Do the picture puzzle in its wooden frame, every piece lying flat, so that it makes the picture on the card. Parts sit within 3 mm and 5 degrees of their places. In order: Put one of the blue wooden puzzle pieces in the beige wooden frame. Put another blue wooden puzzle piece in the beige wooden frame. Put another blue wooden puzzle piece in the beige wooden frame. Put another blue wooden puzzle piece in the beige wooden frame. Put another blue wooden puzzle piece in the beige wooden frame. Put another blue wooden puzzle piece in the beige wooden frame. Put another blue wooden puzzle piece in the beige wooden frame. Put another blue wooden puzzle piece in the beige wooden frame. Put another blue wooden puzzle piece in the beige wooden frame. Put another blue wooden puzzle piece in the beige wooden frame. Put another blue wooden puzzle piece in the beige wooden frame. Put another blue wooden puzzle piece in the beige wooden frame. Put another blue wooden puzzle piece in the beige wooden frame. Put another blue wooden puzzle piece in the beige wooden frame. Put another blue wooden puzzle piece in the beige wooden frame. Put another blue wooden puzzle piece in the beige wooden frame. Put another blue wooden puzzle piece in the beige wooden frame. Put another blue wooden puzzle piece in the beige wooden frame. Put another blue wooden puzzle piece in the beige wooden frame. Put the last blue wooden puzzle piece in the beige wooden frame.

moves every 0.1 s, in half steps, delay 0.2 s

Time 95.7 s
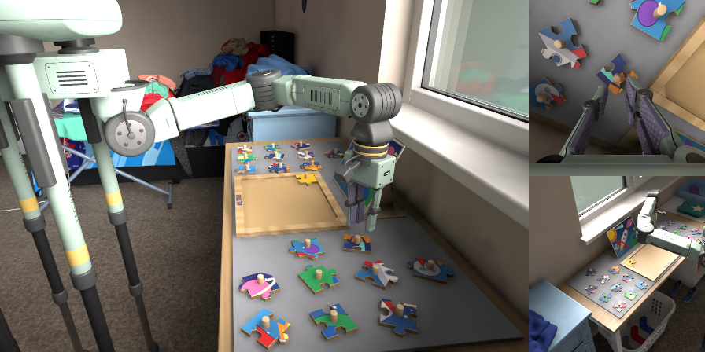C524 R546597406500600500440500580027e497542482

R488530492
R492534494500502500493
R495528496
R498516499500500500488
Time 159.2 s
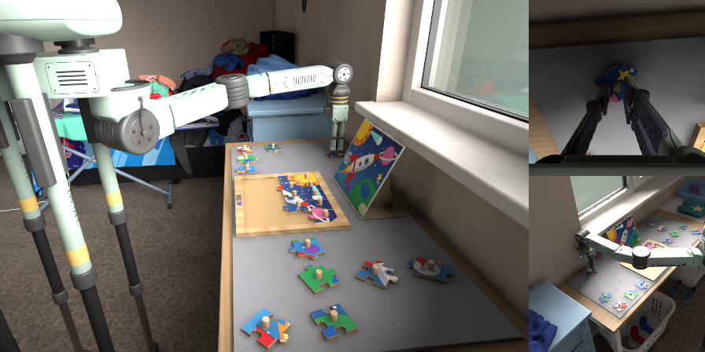C524 R558603543500600500502500400020e472549519

R500502500
hold
hold
R500500500500500500497
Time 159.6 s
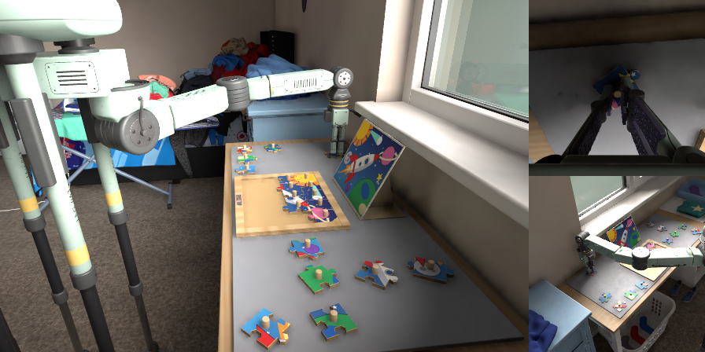C524 R559605543500600500502500400010e472550519

hold
R500494500
R497484501
R495470502
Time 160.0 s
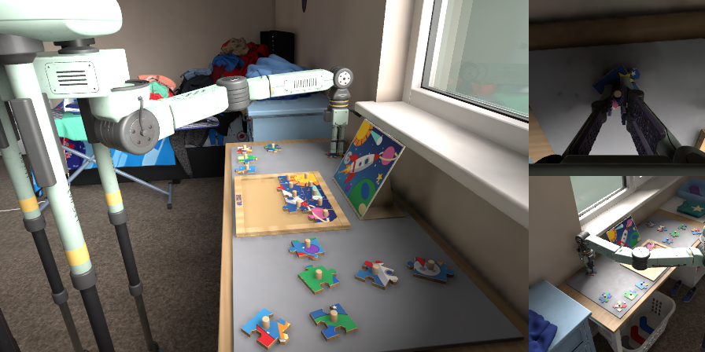C524 R559605543500600500502500400009e472550519

R493456501
R490442502
R487430499
R481424484
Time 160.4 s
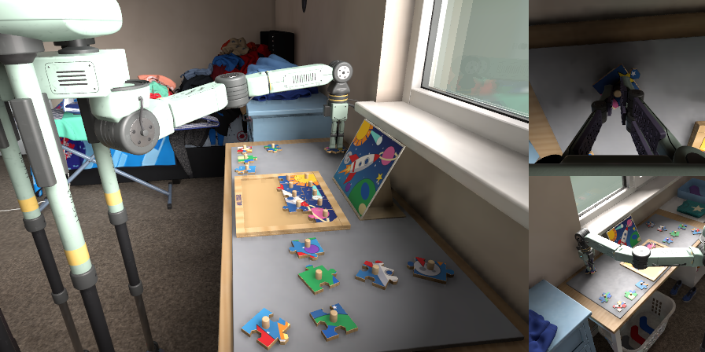C524 R557597543500600500502500400009e471545519

R473424468
R464424445
R457428422
R450438404499508502500
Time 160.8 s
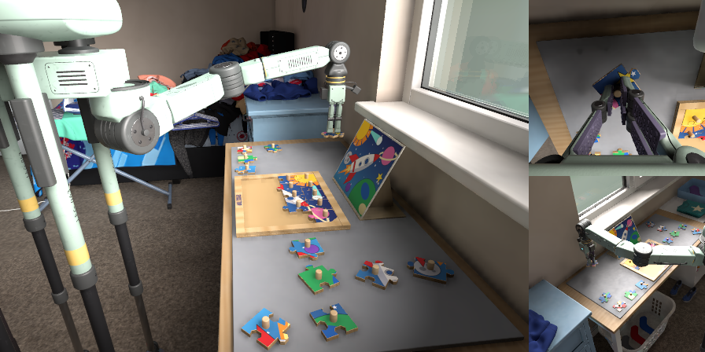C524 R554583540500600500502500400009e467539521

R449454392499520502500
R452470385499540502500
R456482382499558502500
R458494378497574501500e486484502
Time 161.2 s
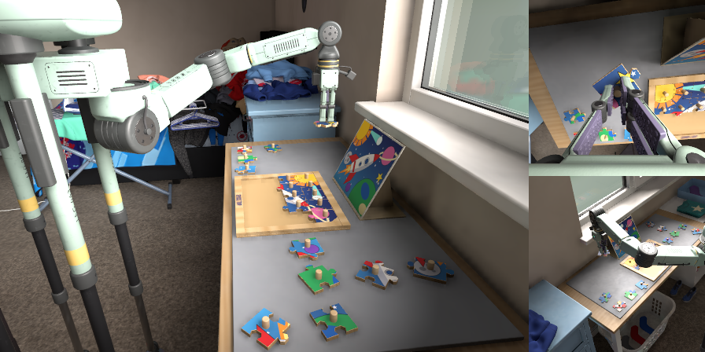C524 R542569517501600501491501400009e454530526

R459504379496582503500e496490498
R462514378498586504500
R462524374499590502500
R464534375497588501500
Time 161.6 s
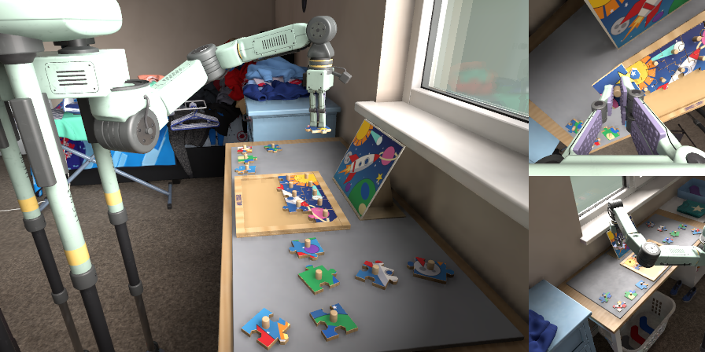C524 R533568491501600501440501420009e453529526

R464544370497590501500
R467554372499588502500e545508475
R466564369499590502500e550506468
R468568375497586501500e559522464
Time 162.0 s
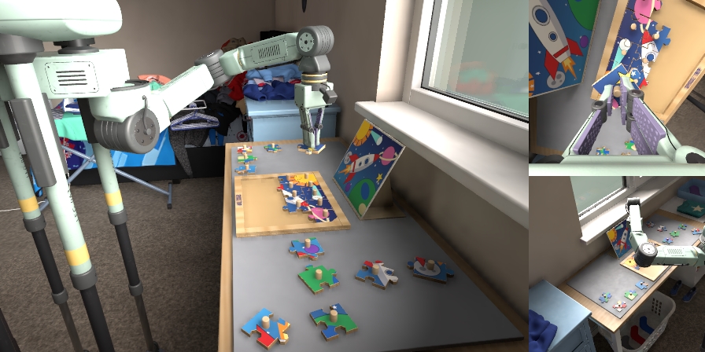C524 R527574468501600501406501466009e459533524

R472568385497580501500e565538460
R478562406497566501500
R483556428497548501500
R490548456497528501500
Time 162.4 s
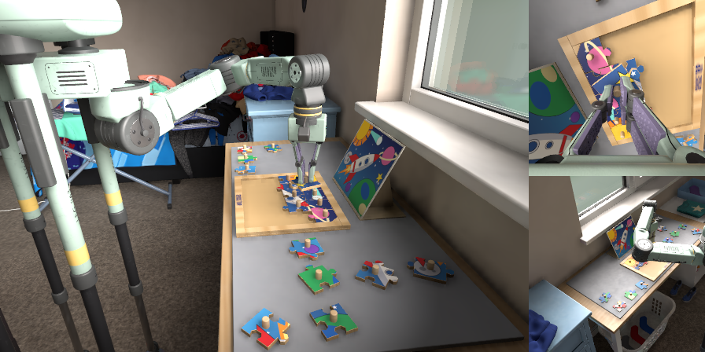C524 R520589441500600501404500529009e472537516

R495536478500512500500
R497524492
R499514497
hold
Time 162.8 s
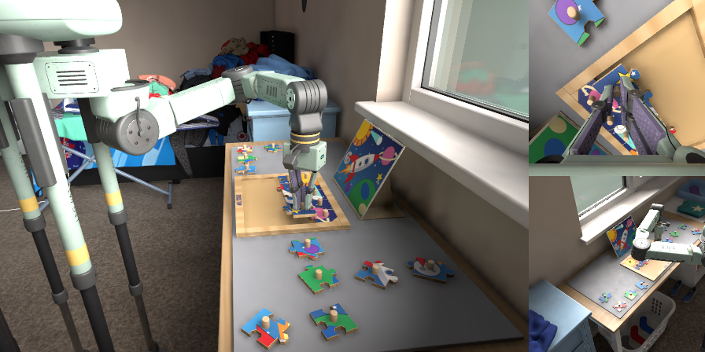C524 R518599430500600501414500551009e478542511

hold
hold
R500502500498502499500
R500504500
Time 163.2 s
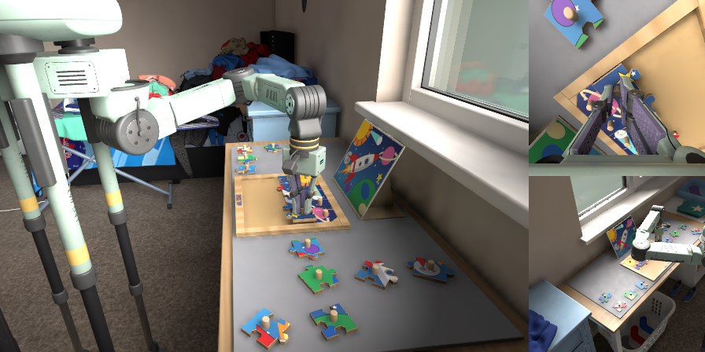C524 R517601430500600500414500551009e479543511

R500508500500502500500
R500510500
R503510499
R500510500
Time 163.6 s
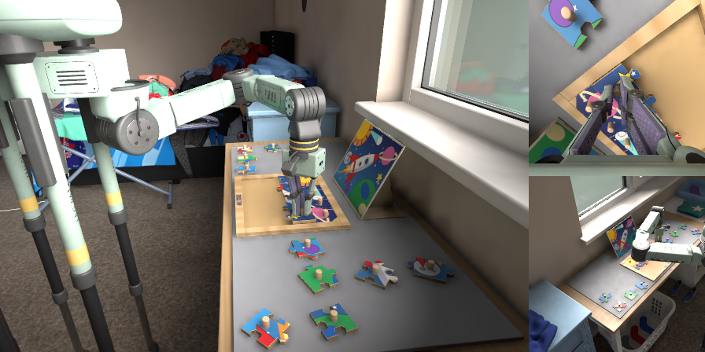C524 R517602430500600500415500552009e478544512

R500508500
R500506500
hold
hold
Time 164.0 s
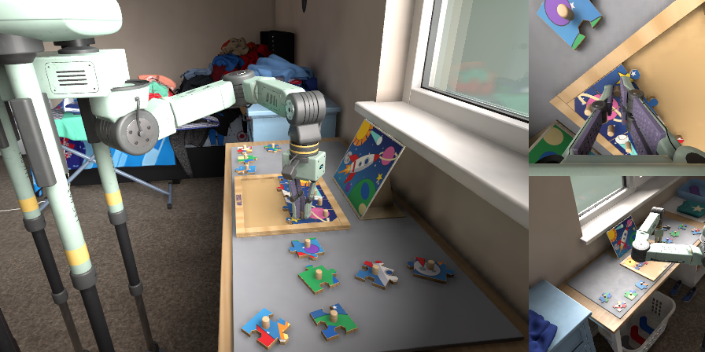C524 R517604430500600500415500552009e479545512

R500500500
hold
hold
hold
R500500500500500500509
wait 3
R500498500500500500508
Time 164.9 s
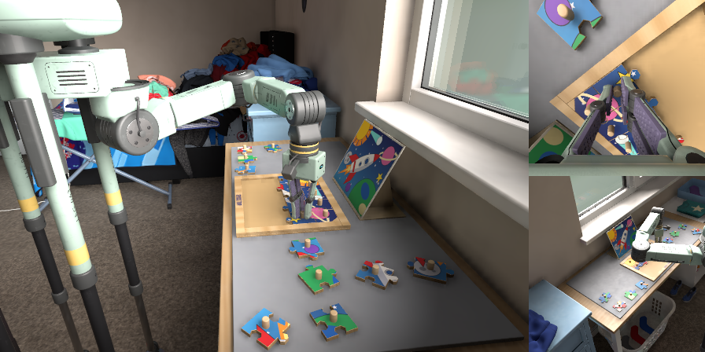C524 R517604430500600500415500552018e479545512

R500492500
R503484499
R506470496
R516462485500502500500
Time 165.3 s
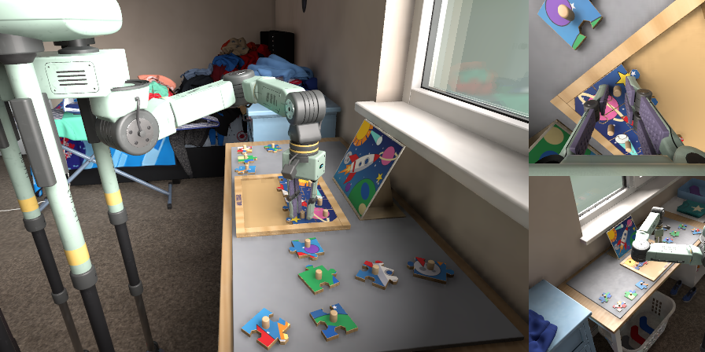C524 R517603430500600500415500552026e479544512

R534466470501506498500
R557476449500508496500
R580488429501508494500
R595496416502510490500
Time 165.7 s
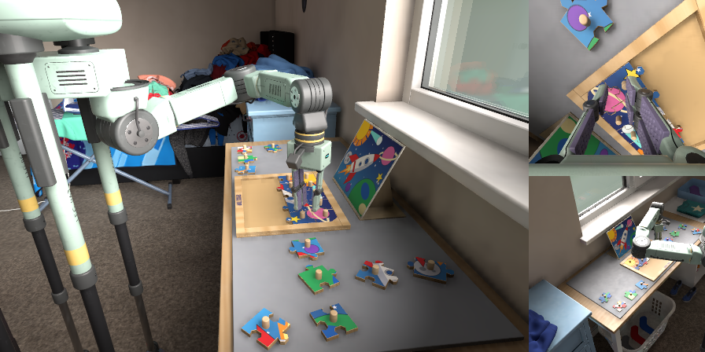C524 R523596425501600500416501555026e484540504

R602500409501514487500
R606500406501514487500
R606504406501514487500
R599506412501514489500
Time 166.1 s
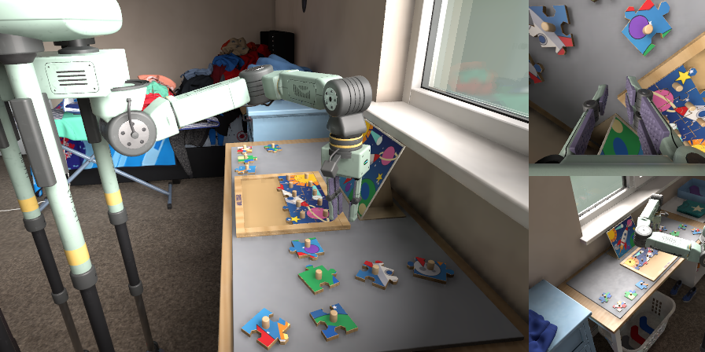C524 R544595407507600501421505562026e497540482

R590510421501510489500
R574510437501508489500
R547508460
R528506478500504496500
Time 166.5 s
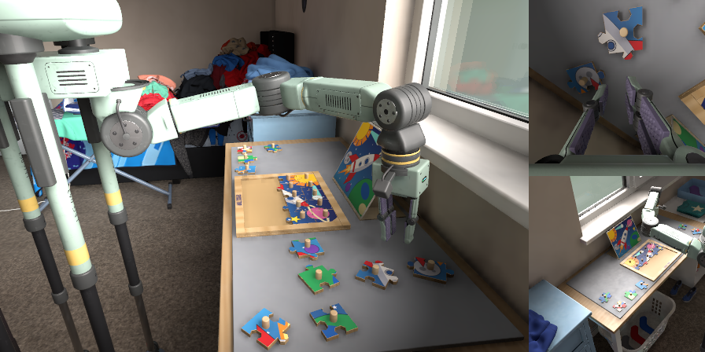C524 R564596389513599501427508568026e503542459

R513504491
hold
hold
R507508494
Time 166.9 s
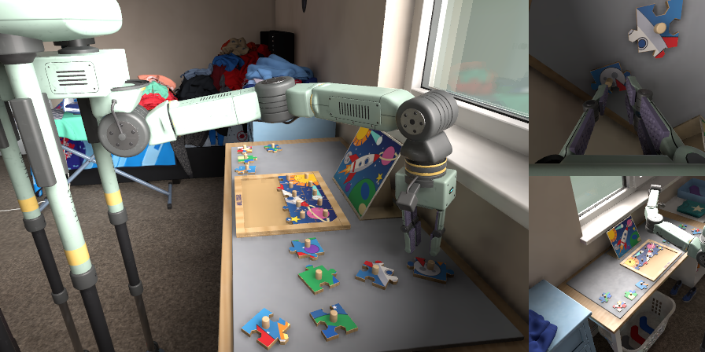C524 R569597385515599501429510570026e504543454

R514516489501500498496
R515526487
R514528489500500500494
R510524493
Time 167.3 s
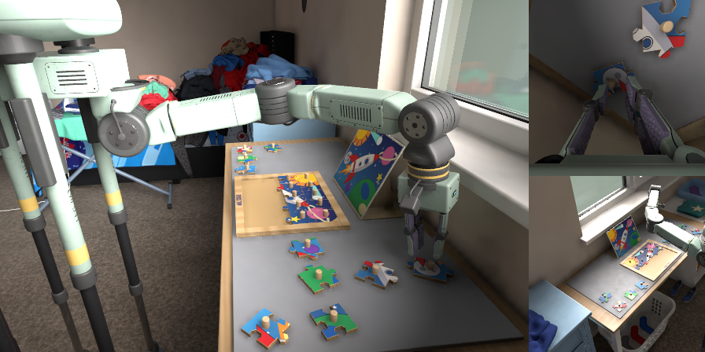C524 R571599384516599501429510570026e504544452

R504516497500500500488
hold
R500502500
hold
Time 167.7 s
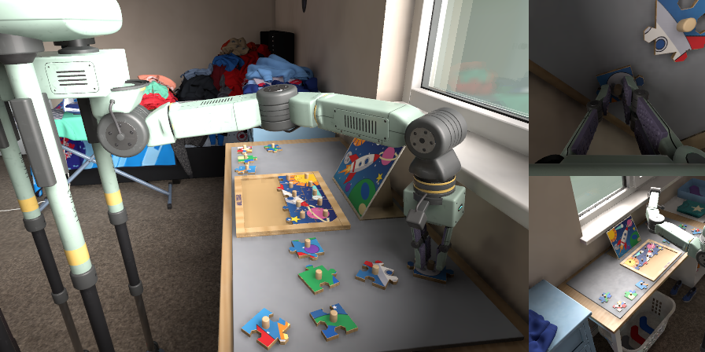C524 R573604382515599502429510570013e504546449

hold
R500500500500500500497
R500500500500498500497
R499494502
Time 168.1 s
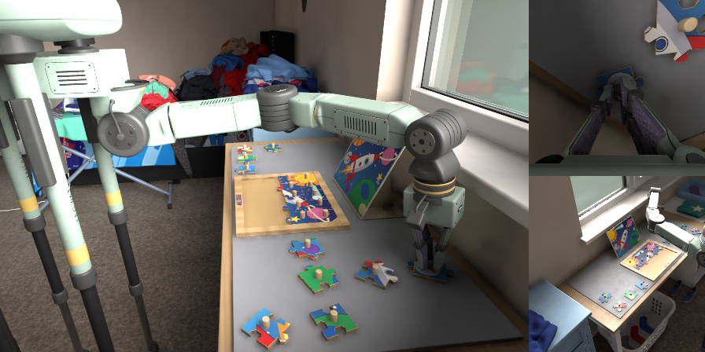C524 R573604382515599502429510570010e504546449

R496484503498496499500
R489468510496486500500
R480454519495472502500
R468436531492454503500
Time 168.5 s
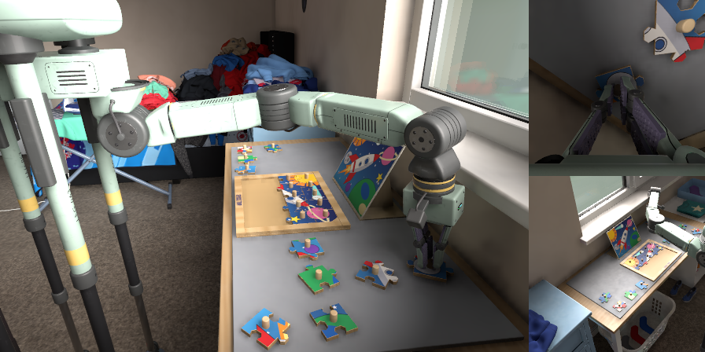C524 R572602382516599501428510569009e504546450

R458424542491438505500
R447418557491428505500
R436416570489422506500
R431418576489420506500
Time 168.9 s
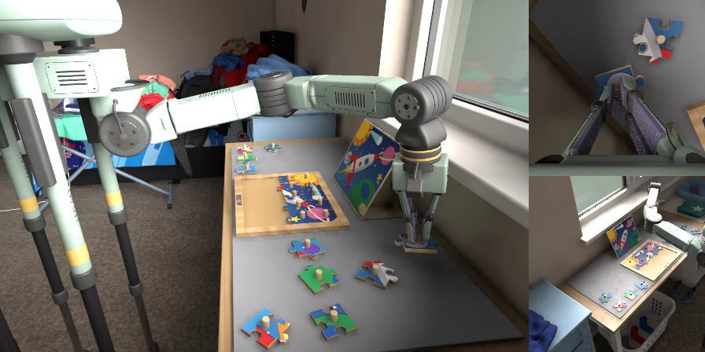C524 R564587390513599501407512535009e501536464

R429422580490422507500
R428432583491420509500e456464585
R427446585491420509500e452470583
R429464586491420509500
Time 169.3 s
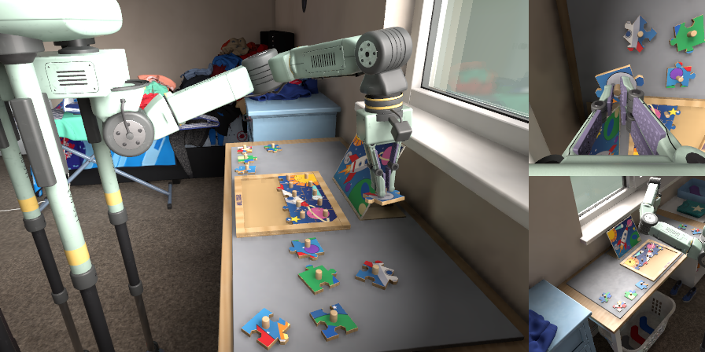C524 R549570406511599499403510477009e492526483

R431478585494422508500
R431490591496418509500
R432498592496420509500
R433500590494422508500
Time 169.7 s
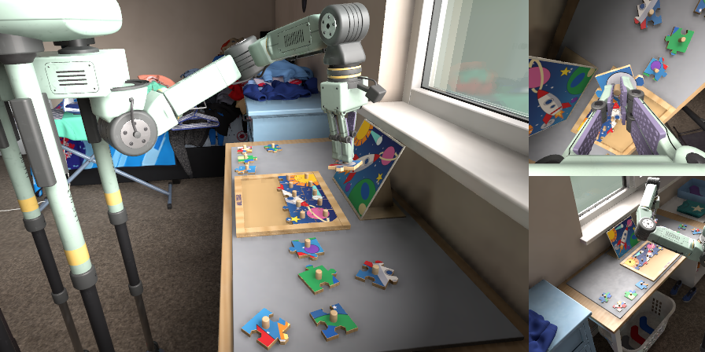C524 R534563425507600499433504426009e479521502

R432502594496420509500
R434510593498420510500e416502566
R437522592498418510500e422528567
R444540591498420510500e418530561
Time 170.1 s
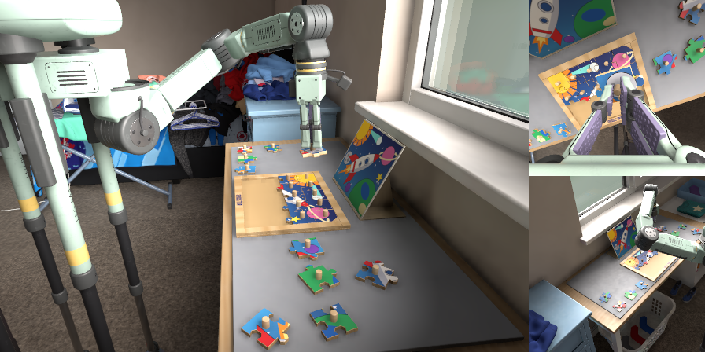C524 R521563442504600497478498402009e464518514

R451556585498422510500e414520550
R456570583499420511500
R458582584502420510500
R463586578502420510500
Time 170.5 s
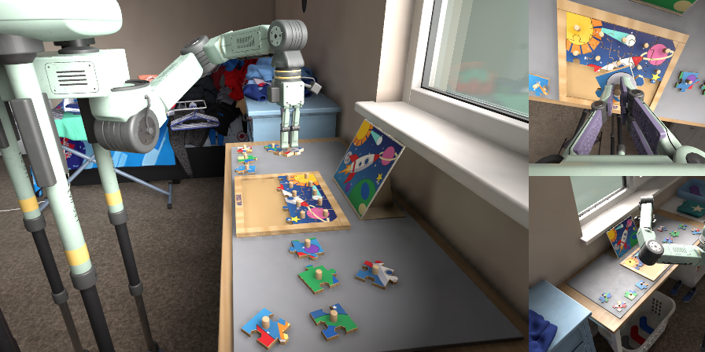C524 R509571461499600496537497407009e446523527

R470582568502422510500
R479574554503430508500
R485562542504442506500
R490542526503462504500
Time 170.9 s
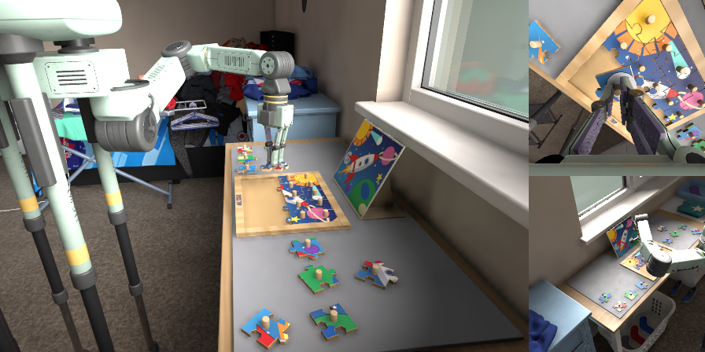C524 R501589478494600495584502445009e430526533

R495526515503476504500
R497512505
hold
hold
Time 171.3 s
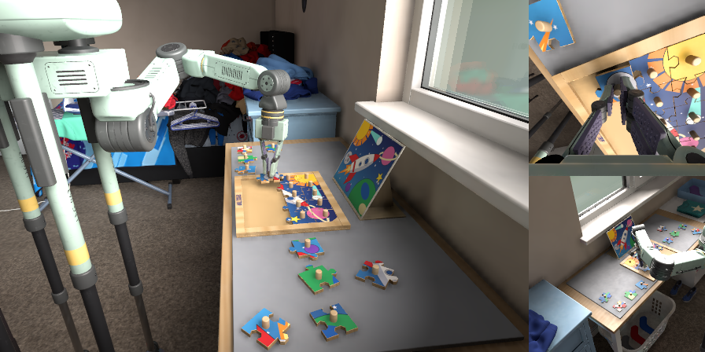C524 R498600484492600495597506475009e426527534

hold
R500500500
R500502500500498500500
R499506502
R500510500
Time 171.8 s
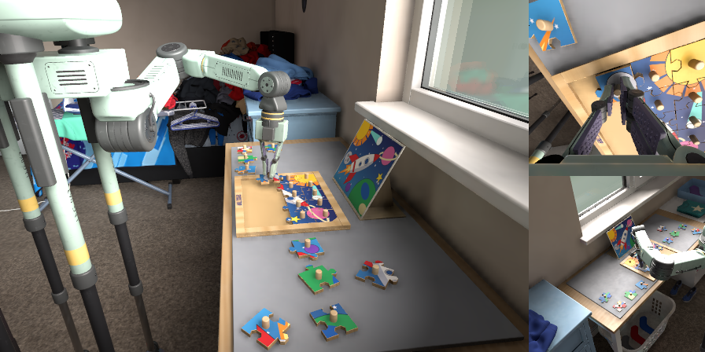C524 R498600485492600495597506476009e426527534

R500512500
R500512500
R500508500
hold
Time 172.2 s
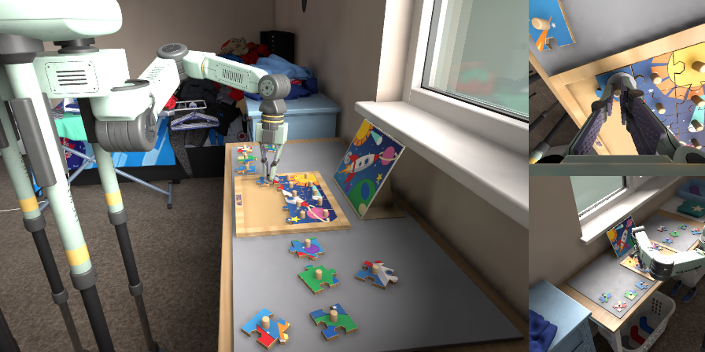C524 R498602485492600495597506476009e426528534

hold
R500500500
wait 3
R500500500500500500509
hold
hold
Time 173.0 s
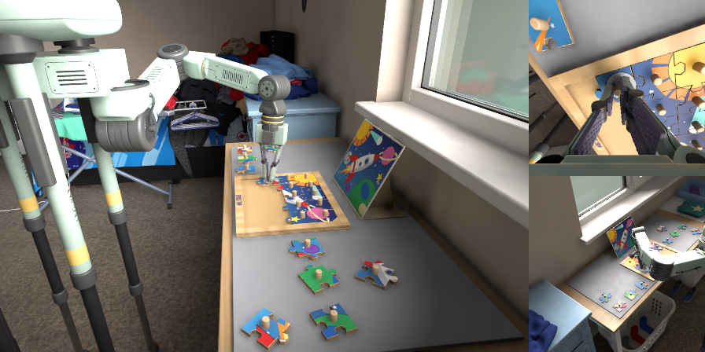C524 R498603485492600495597506476009e426528534

hold
R500498500500500500508
R500496500
R500488500
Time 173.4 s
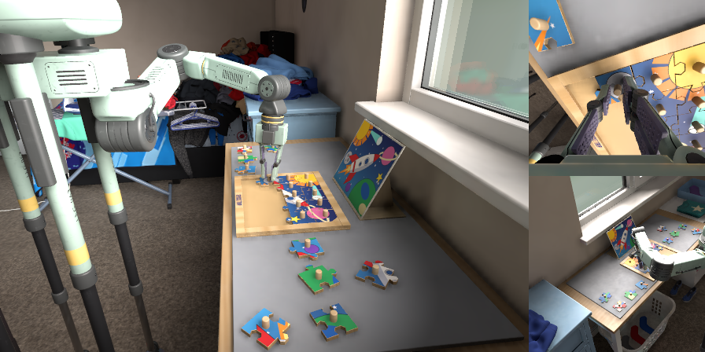C524 R498603485492600495597506476018e426528534

R498476504
R495470515
R489470537501500498500
R480478561e448532516
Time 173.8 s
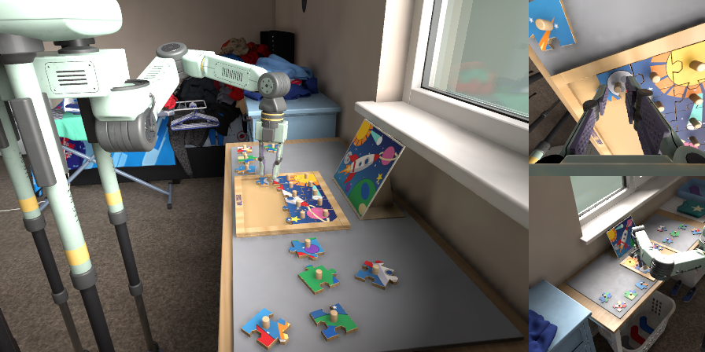C524 R498600485492600495597506476026e425526534

R473488587501500498500e431550520
R467498608502502496500
R462500619504502497500
R458500626504502497500
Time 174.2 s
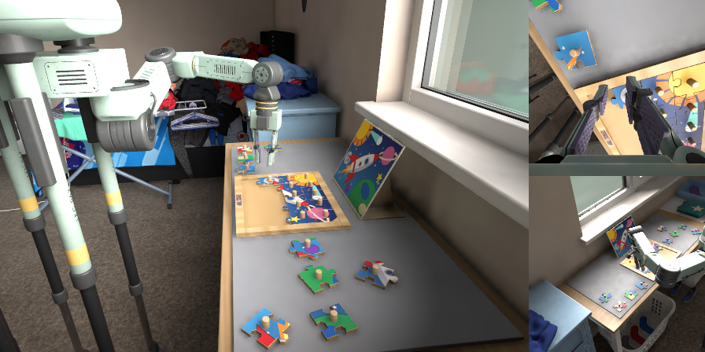C524 R494595498494600495597505476026e414531536

R459502629504502497500
R461504625504500495500e439504489
R459506624504500495500
R462506619
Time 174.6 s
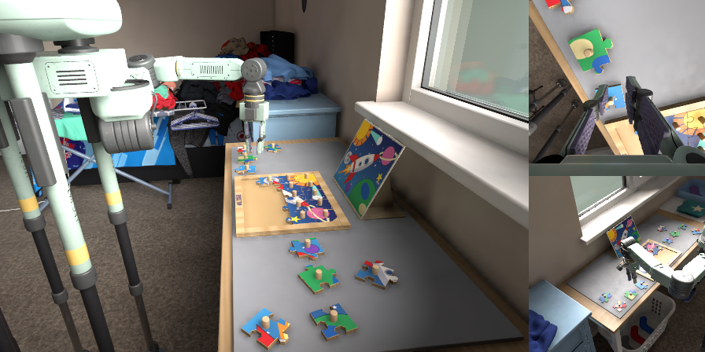C524 R484595528497600497597502475026e394535534

R466508606504502497500
R476510579
R484508552
R492504532503500499500
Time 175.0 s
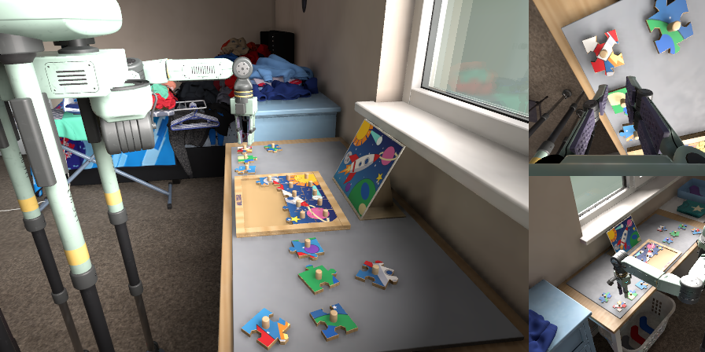C524 R477596550500600498597500474026e388537533

R497502512
hold
R500500500
hold
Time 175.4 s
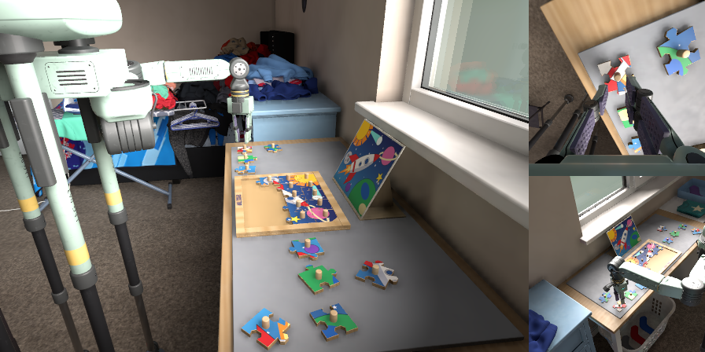C524 R474597557501600499597499474026e387538533

R501504503
R503512508
R505520513500500500496
R505528513
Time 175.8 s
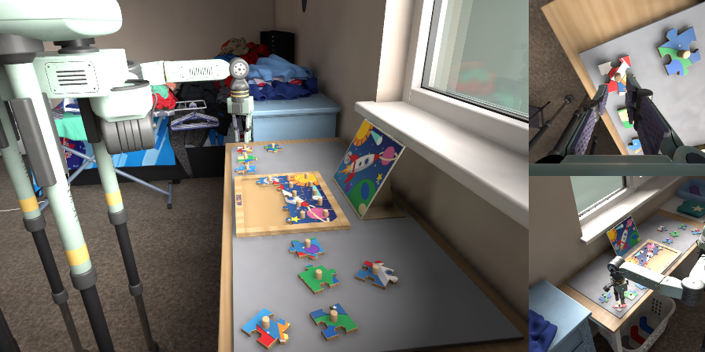C524 R474597558500600500597500474026e387538533

R505532509502500501493
R503526504
R502514501500500500488
hold
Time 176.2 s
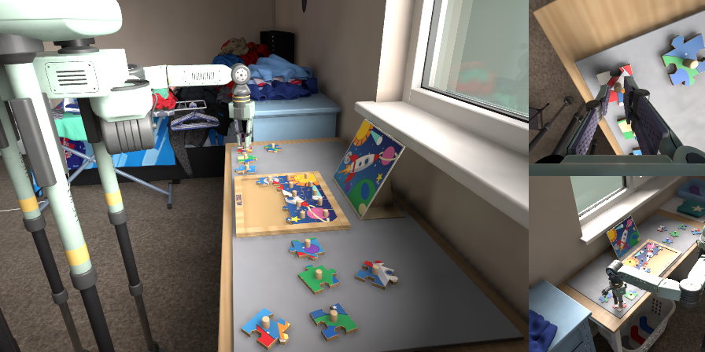C524 R475603560500600500597500474019e389541534

hold
hold
hold
R500500500500500500497
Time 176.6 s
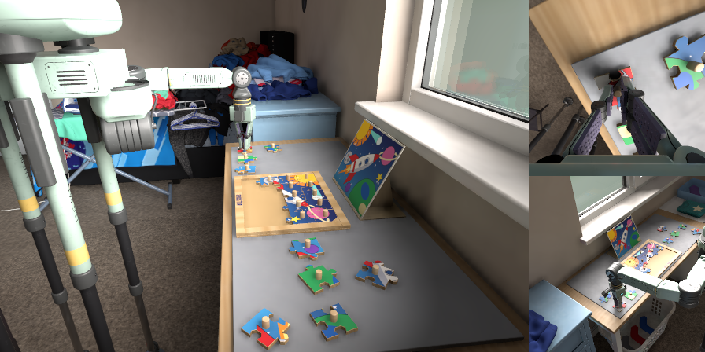C524 R475605560500600500597500474010e389542535

R500496500
R500486500
R498472499
R499454497500504500500
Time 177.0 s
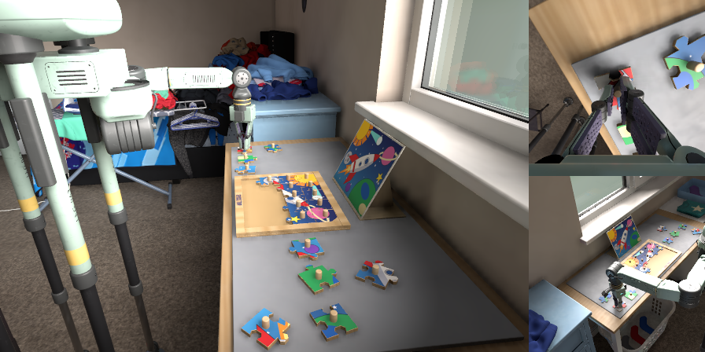C524 R475604560500600500597500474009e389541534

R502448490500514500500
R507462477500530500500
R512478461500548500500
R516490443500568500500
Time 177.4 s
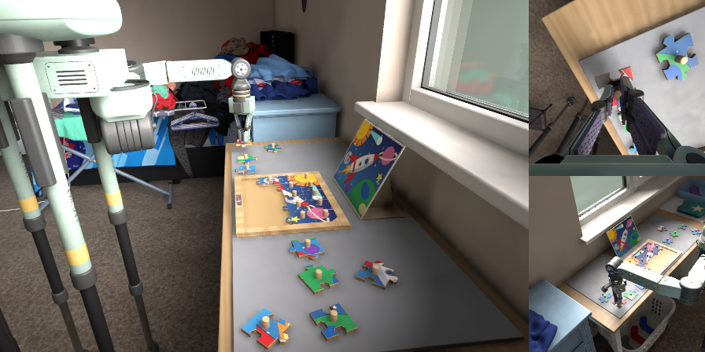C524 R475596559500600500595500470009e389537534

R519498427500582500500
R523502414500588500500
R527500404499590502500
R527500400499590502500
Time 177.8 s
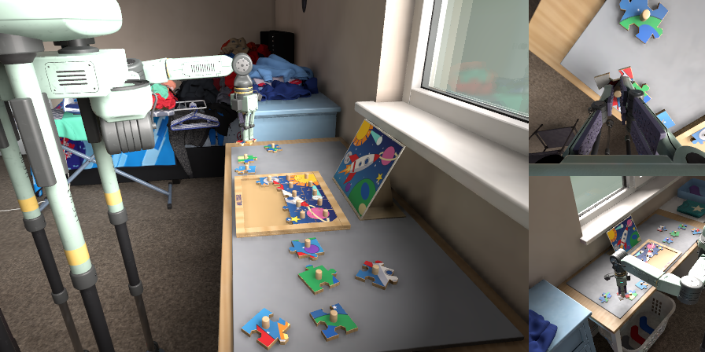C524 R479593548500600501570500429009e389537534

R528500398498590499500e534518512
R527500396498592499500e541520512
R527500400499588502500
R527500396499590502500
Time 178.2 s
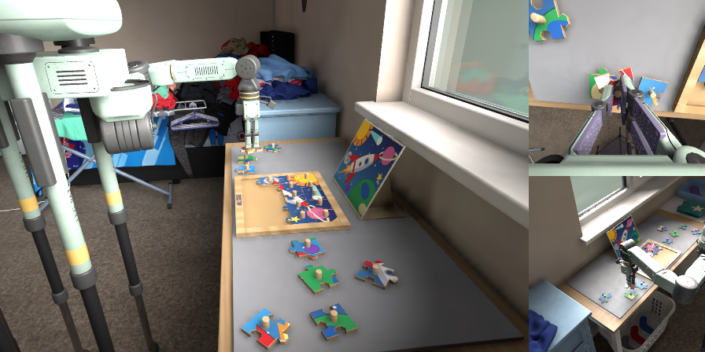C524 R485593524500600501502501400009e397540536

R526500397498588499500
R526500397498590499500
R527502400497590501500
R527500400499590502500
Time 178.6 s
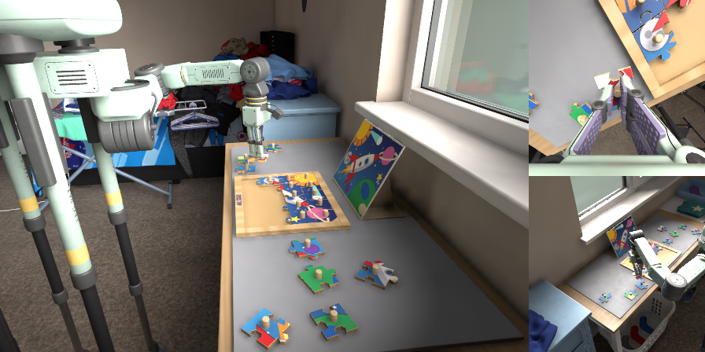C524 R491593504500600501445501416009e407541538

R526500406500588500500
R521500417498588499500
R518502433498580499500
R513502453498560499500
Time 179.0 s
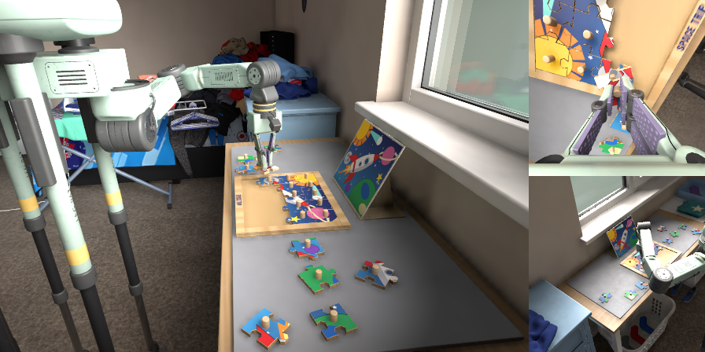C524 R497593480500600501403500478009e430544537

R508508468500542500500
R503524484500522500500
R502536492498510499500
R501534498
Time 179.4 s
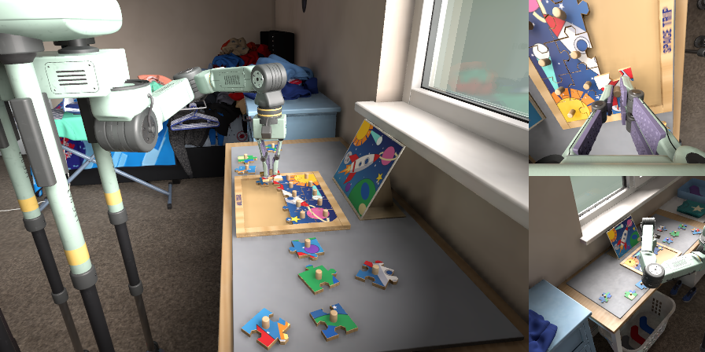C524 R500595471500600501402500519009e438546536

R500522500500500500500
R500510500
hold
hold
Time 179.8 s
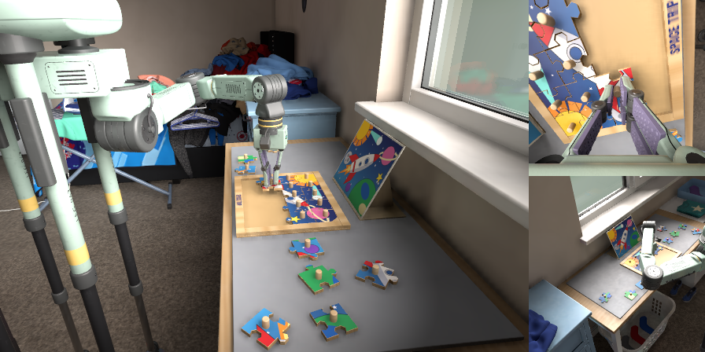C524 R500601470500600500402500521009e438549536

hold
R499502502
R499504502499498502500
R499508502
R500510500
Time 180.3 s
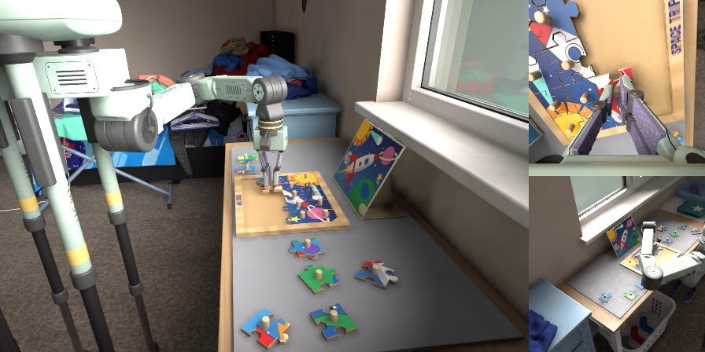C524 R500601471500600500402500520009e438549536

R500510500
R500510500
R500508500
hold
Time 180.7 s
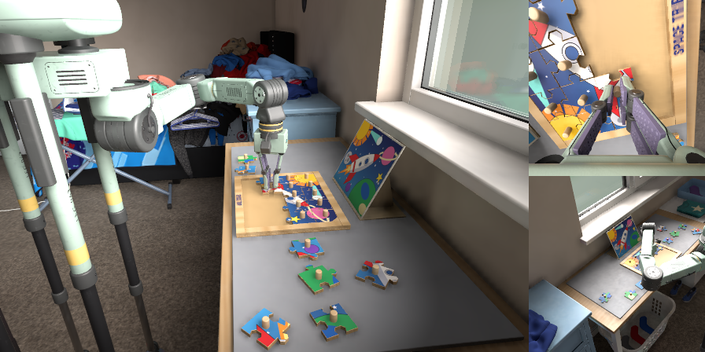C524 R500604471500600500402500520009e438550536

hold
R500502500500500500509
hold
hold
hold
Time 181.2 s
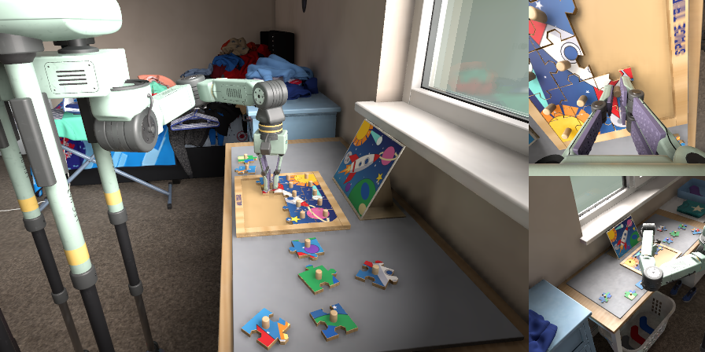C524 R500604471500600500402500520011e438550536

R500498500500500500508
R500494500
R500488500
R501480498
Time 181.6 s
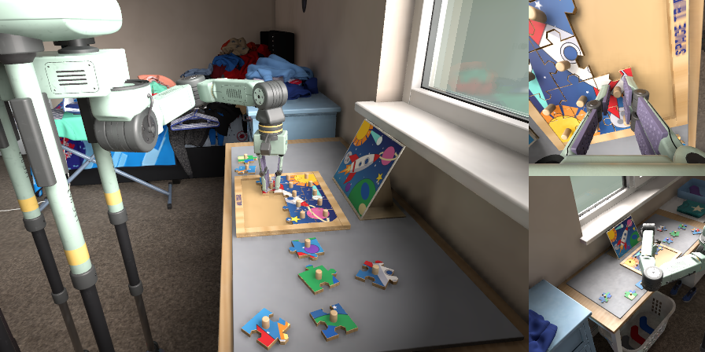C524 R500604471500600500402500520022e438550536

R503470493
R512464479
R521464459500498500500
R534468437500496500500
